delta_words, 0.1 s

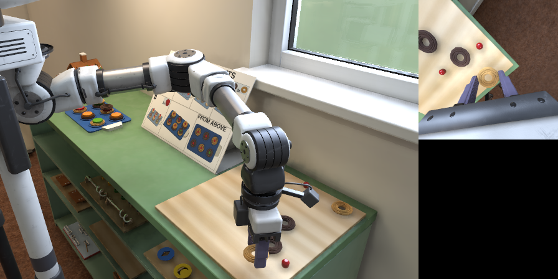R 92 494 488, 1 100 0, 12 0 -99, 45. Camera 560, 0 46 89, 100 0 0

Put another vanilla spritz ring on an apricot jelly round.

R left 24 up 19 away 42 ccw 3 tipleft 1 close 3
